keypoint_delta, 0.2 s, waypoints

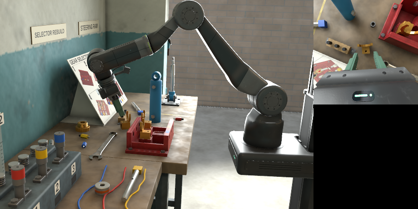R -135 403 1352, 36 93 13, 33 0 -94, 46. Base. Camera 477, 1 27 96, 100 -3 0

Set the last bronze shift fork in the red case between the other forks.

R507525503500499499500499499
